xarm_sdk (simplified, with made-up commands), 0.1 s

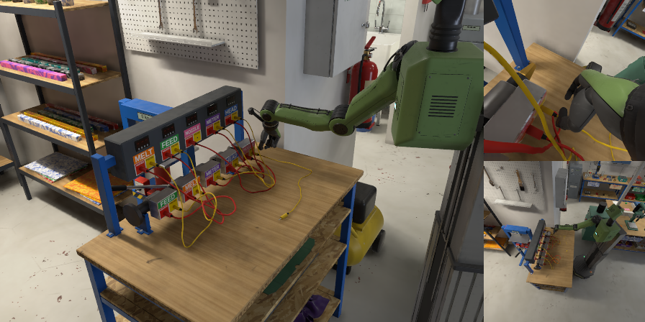R 568 -456 89, 32 18 -93, -32 -90 -28, 11, tips 18 29 106, 17 66 108, 7 44 69, -11 42 61. Base. Camera 291 1044 855, 21 -86 -47, -97 -22 -3
arm.set_servo_cartesian([568.0, -455.8, 89.2, -163.1, -13.1, -23.5])
arm.set_gripper_position(99)
arm.move_thumb(17.6, 28.7, 106.4)
arm.move_index(17.5, 65.5, 108.1)
arm.move_middle(6.6, 44.3, 69.1)
arm.move_ring(-10.7, 42.2, 61.1)
base.move(0.0, 0.0, 0.0)

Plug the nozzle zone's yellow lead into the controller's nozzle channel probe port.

arm.set_servo_cartesian([542.7, -475.9, 96.5, -167.4, -15.2, -19.7])
arm.set_gripper_position(96)
arm.move_thumb(17.6, 29.1, 106.7)
arm.move_index(17.1, 66.0, 107.7)
arm.move_middle(6.6, 43.6, 73.1)
arm.move_ring(-9.7, 41.3, 64.3)
base.move(-0.1, 0.0, 0.0)
